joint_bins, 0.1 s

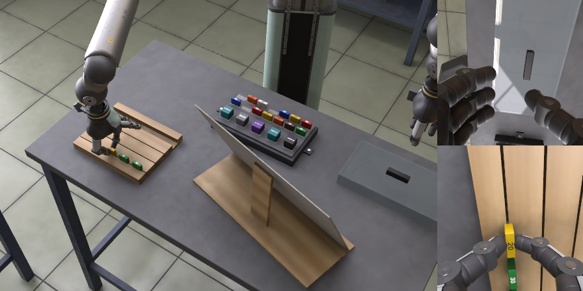R joints 80 38 -124 38 -61 27 -55, 586 -512 909, -7 2 -100, -89 46 8, 3, tips 0 -11 144, 23 98 133, 0 10 145, -23 96 134. L joints 105 33 -124 82 -70 17 -69, 588 277 1056, -6 3 -100, 89 -45 -7, 29, tips 0 24 145, 23 -23 147, 0 -23 147, -23 -23 147. Torso joints 891. Base. Camera 1553 -99 2075, -65 -8 -76, -11 99 -1

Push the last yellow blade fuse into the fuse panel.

130 130 129 131 127 127 128 0 128 128 128 128 127 129 128 128 128 128 126 129 128 128 128 128 128 128 128 60 128 128 128 128 128 128 128 128 128 128 128 128 128 128 128 128
